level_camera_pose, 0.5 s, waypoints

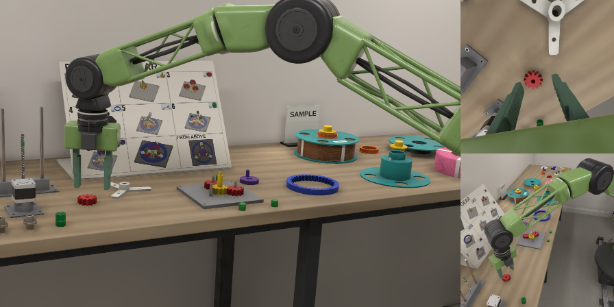R -273 484 1510, 0 100 0, 100 0 -3, 54. Base. Camera 521, 1 25 97, 100 -6 0
R432621627500600500600500497054 B500500500

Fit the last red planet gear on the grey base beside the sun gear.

R429623626500600500600500495054
